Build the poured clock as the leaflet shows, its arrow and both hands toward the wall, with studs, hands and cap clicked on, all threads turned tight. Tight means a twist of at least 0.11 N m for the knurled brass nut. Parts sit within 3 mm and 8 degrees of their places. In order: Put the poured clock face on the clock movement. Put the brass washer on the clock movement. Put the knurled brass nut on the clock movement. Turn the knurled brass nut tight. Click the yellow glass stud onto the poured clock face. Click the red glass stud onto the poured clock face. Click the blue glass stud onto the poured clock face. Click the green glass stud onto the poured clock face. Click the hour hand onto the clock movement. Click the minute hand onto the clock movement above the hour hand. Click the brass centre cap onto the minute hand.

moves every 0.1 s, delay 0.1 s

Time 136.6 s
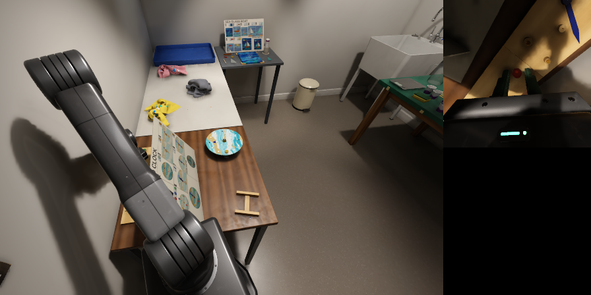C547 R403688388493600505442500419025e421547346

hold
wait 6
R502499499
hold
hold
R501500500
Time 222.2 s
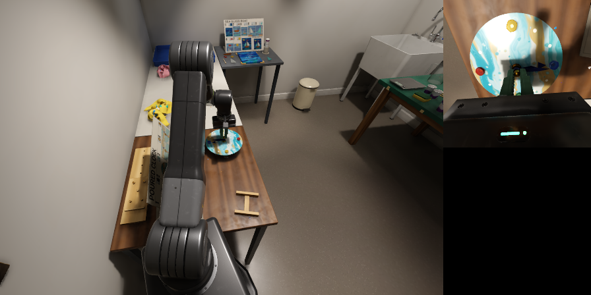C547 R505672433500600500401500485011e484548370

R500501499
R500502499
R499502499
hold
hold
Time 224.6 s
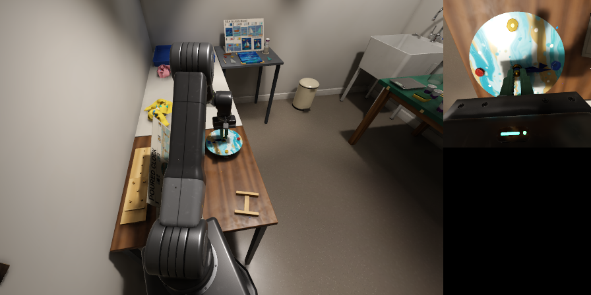C547 R505674433500600500401500485011e484549370

hold
hold
R500499499
hold
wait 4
R500488499
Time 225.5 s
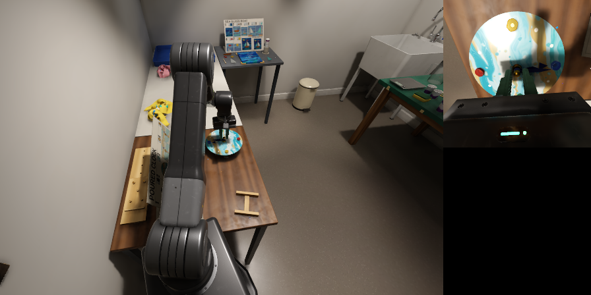C547 R505674433500600500401500485020e484549371

R500476499500500500540
R501467499500500500540
R502464499500500500540
R506458500500500500540
R508456500500500500523
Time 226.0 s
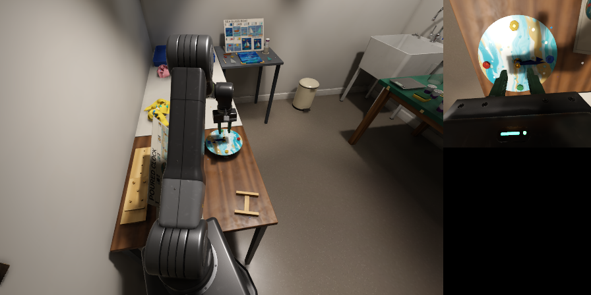C547 R506659433500600500401500485058e484541363

R508462500
R505472500
R503485500
R501494499
hold
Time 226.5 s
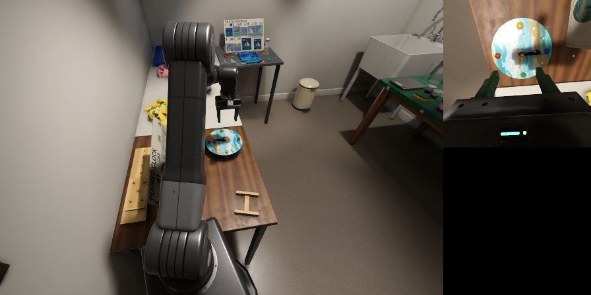C547 R509645434500600500401500485071e485536359

hold
hold
hold
hold
hold
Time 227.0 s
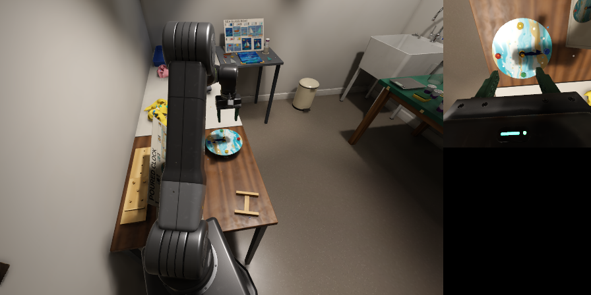C547 R509645434500600500401500485071e485536359

hold
hold
hold
hold
hold
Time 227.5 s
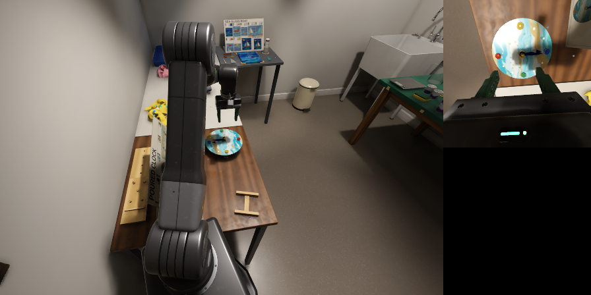C547 R509645434500600500401500485071e485536359

done
